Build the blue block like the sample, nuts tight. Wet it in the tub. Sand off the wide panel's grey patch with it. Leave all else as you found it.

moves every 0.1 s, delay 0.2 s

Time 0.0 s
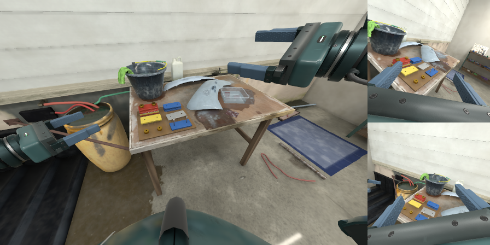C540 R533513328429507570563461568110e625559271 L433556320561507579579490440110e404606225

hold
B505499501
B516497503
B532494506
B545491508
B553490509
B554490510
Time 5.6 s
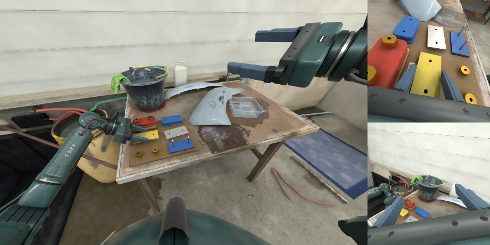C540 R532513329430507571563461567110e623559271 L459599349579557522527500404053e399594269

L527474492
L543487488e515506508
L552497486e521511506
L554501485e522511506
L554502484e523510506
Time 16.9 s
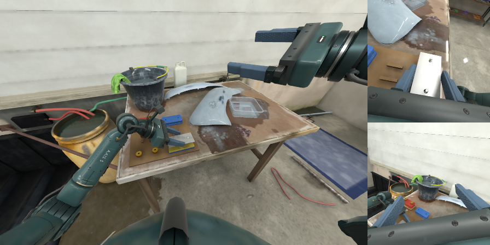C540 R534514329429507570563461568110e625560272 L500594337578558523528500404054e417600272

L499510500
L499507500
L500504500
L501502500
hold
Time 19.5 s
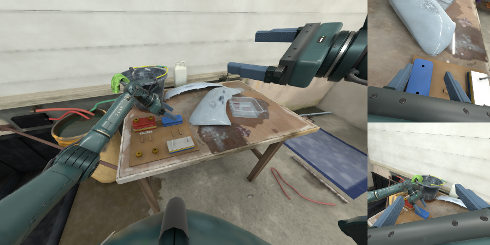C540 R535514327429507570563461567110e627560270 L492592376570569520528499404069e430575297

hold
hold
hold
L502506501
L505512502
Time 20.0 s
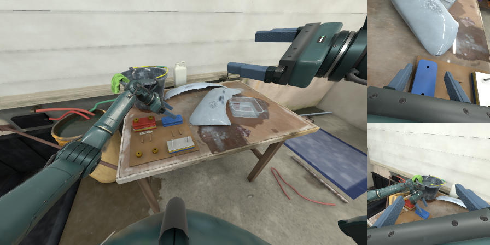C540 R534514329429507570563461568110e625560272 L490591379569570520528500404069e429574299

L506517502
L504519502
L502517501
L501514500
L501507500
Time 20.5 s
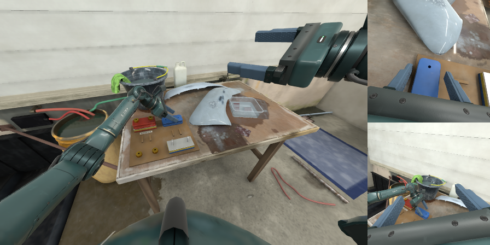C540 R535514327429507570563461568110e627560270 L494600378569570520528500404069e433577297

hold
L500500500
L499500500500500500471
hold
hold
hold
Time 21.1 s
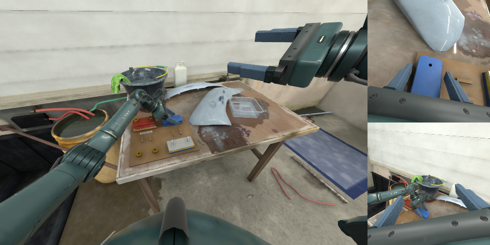C540 R534514329429507570563461568110e625560272 L492601380569569520528500404064e431577298

hold
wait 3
L500493500
L501484500
L501471499
L502464496
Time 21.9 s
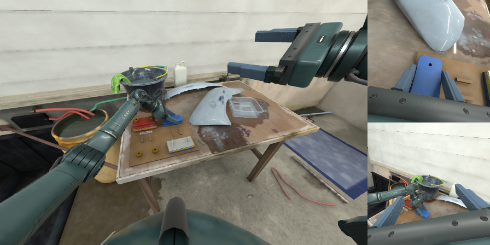C540 R535514327429507570563461568110e627560270 L494600378569569520528500404054e433576297

L504468485e494500499
L508477473
L511490462
L514497454
L515501451
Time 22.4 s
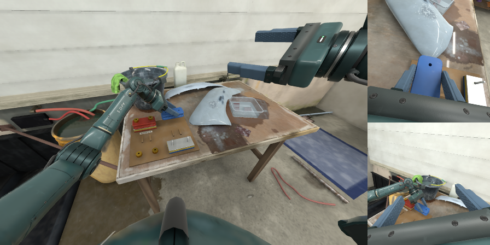C540 R535514327429507570563461568110e627560270 L496585370569570521528500404054e428578295

L515501451e492523481
L514502452e495521482
L513502456
L510501467
L507501479
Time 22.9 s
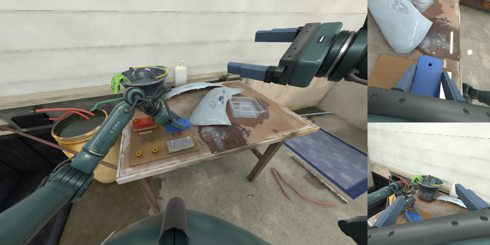C540 R534514329429507570563461568110e625560272 L501585346569569521529500404054e421590286

L503501490
hold
hold
hold
L500501500
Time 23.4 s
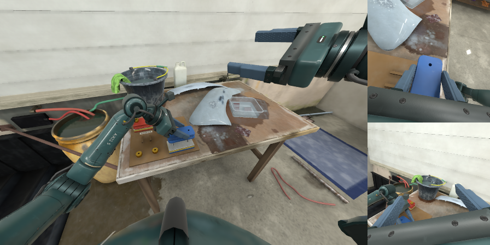C540 R535514327429507570563461568110e627560270 L506586337569569520528500404054e422592283

L499504499
L499506499
L499507500
L501506502500499501500
L501504502
L501502501
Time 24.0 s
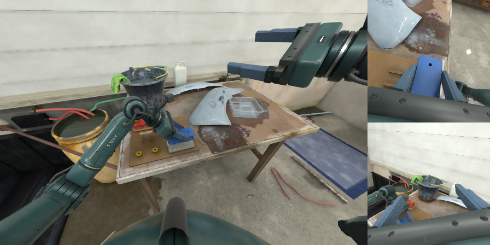C540 R534514329429507570563461568110e625560272 L504588338569569521529500404054e420592283

L499503500
L499506499
L500506500
L500504500
hold
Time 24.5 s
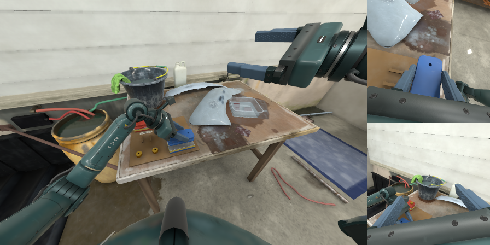C540 R535514327429507570563461568110e627560270 L506591337569570521529500404054e422594281

hold
hold
L500504500
L500508500
L500510500
L500509500
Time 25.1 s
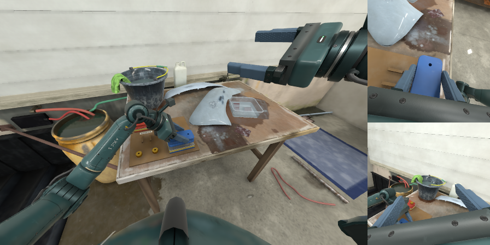C540 R535514327429507570563461568110e627560270 L506593337569570521529500404054e421594280

L500507500
L500505500
hold
hold
hold
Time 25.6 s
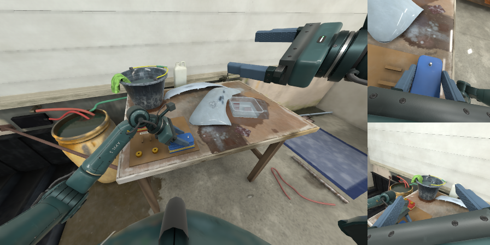C540 R534514329429507570563461568110e625560272 L504596339569570521529500404054e420595280

L500500500500500500512
hold
hold
hold
L499495499
L497487499
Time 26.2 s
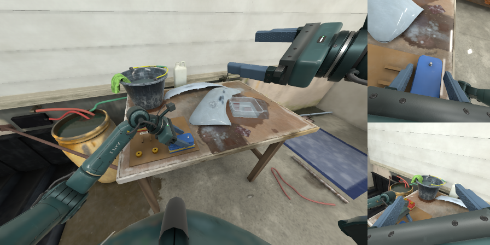C540 R534514329429507570563461568110e625560272 L504596339569570521529500404066e419595280

R499503501500499500468 L491479498499500502500e498492508
R498510502499497499500 L482475495498499506500e495486511
R495521504496493499500 L469481491495496513471e488481512
R492534507494488498500 L455495486491494521500e480476511
R490545510493485497500 L445505483488493526500e469466510
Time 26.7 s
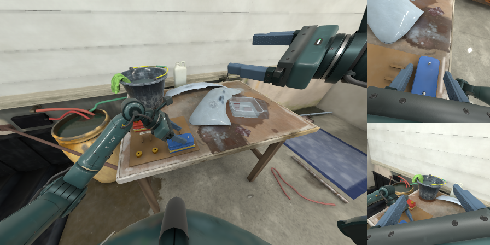C540 R531516329427509568561462570092e623561270 L496587337564574520530500405066e414589285

R489550510492483497500 L440509482487492529500e462456509
R488551510492482497500 L440509482487492528500e464453506
R489552510492482497500 L444508483488492526500e469454503
R490552510492482497500 L455506486490494521500e477461501
R490552510491482497500 L470504490493496515500e485471500
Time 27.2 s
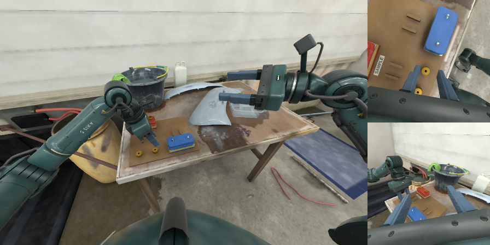C540 R525541334412520542536471589078e618574269 L467590329520598508544499410037e397568289

R490551510492482497500 L483502495496497508500e493483500
R490551509492483496500 L493501498498499503500
R491551509492483496500
R491551510492482497500
R492549510492483497500
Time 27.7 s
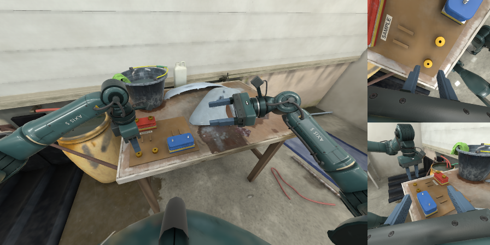C540 R524570337405529507503485599078e610585276 L459592323500600500550500413037e396561286

R493547510492484497500
R494538508494487497500
R496526505496492498500
R498514503498496498500
hold
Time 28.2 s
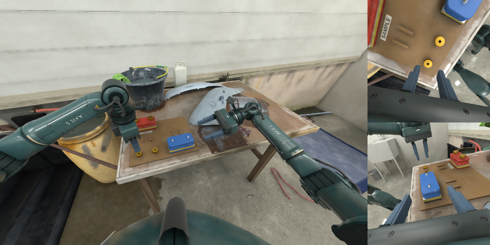C540 R520593341408532476474498597078e597587286 L459592323500600500549500413037e397561286

R500501501
R501500500500500500500
hold
R500500500
R498502500 L500503500
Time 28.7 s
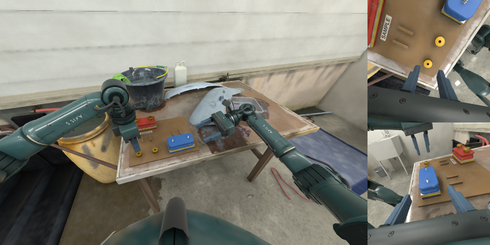C540 R518595344409533473471500596078e594587289 L457592324500600500550500413037e395560287

R494505499 L500508500e498498499
R489509497 L499513501e496496498
R484512495500499500500 L498517501e495495497
R481514495 L498519501e495494497
R482513495 L499518500e497496498
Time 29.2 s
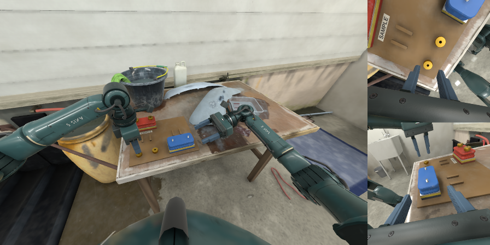C540 R515597343409533473471500596078e593588289 L458595324500600500549500413037e394558286

R485510496 L500515500
R489507497 L500512500
R493504498 L500509500
hold
hold
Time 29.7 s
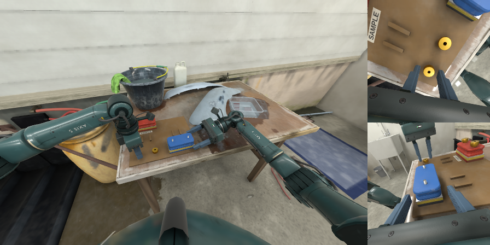C540 R507602340410533472470500595078e589590288 L457604325500600500549500413037e393559285

L500500500
R500500500500499500462 L500500500500500500473
hold
hold
hold
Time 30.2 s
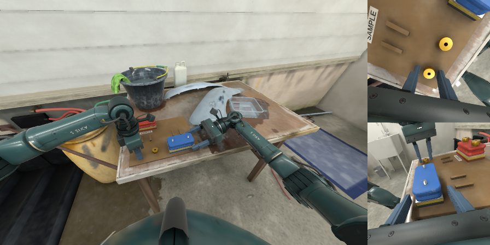C540 R504603341410533472470500596068e586590288 L455604325500600500549500413032e390559287

hold
hold
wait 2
L500492500
L500482500500496500500
L500469500500479500500
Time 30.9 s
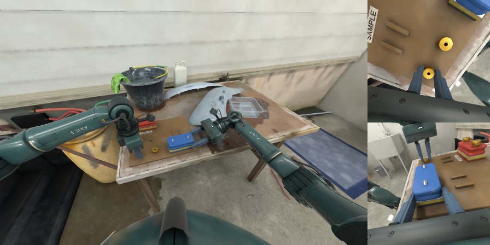C540 R504603340410533472470500595055e586590288 L455604325500600500549500413023e390559287

L502462500500460500500e501475507
L511467503499450500500e506470512
L521478506499448500500e515475517
L535490510499449500500e528489523
L546497514499448500500e541498528
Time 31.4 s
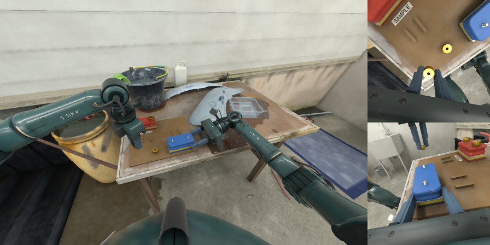C540 R506603340410533471469500595055e588591289 L460589325500600500589500455023e395548291

L552501516499448500500e547499528
L553501516500448501500e550499525
L554500516500448500500
L553500516500448500500
L551501516500448500500
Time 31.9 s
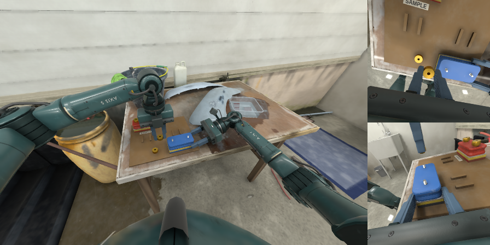C540 R507602340410533471469500595055e589590289 L485587333499600499588501547023e420546304

L548501514500448500500
L537501511500448500500
L524500507500451500500
L511500504500469500500
hold
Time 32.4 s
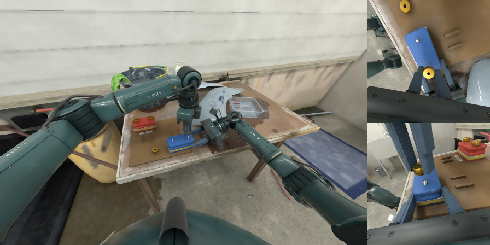C540 R507602340410533471469500595055e589590289 L509587340500600500514500599023e443545308

hold
hold
L500500500500500500500
L499500500500499500500
L495502499500494500500
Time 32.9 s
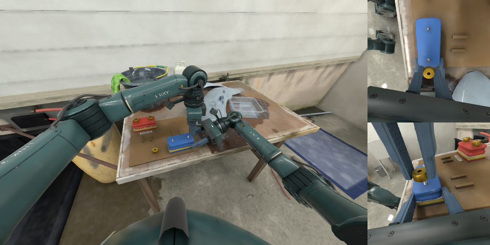C540 R504603341410533472470500595055e586590288 L508588341500600500496500600023e441546309

L491503498500490500500
L491505497500492500500
L493505497
L496506499
L499505500
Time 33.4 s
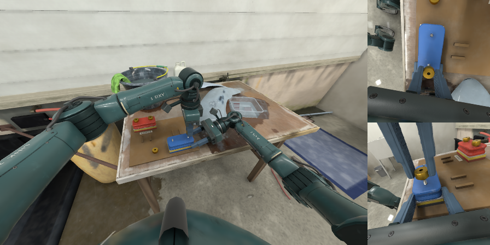C540 R504603341410533472470500595055e586590288 L505589340500600500485500599023e437547309

L499505500
L500505500
L500506500
L500505500500504500500
L500503500500523500500
